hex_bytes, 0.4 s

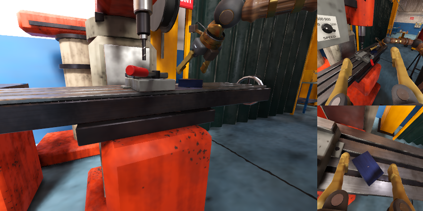R 130 -12 548, -26 68 69, 92 -4 38, 100. L -213 -243 110, 52 7 85, 82 -32 -47, 100. Camera 1018, 0 24 97, 100 -1 0

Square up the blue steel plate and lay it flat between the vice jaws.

7FB7EE7F255085BA85013800800800800800800000
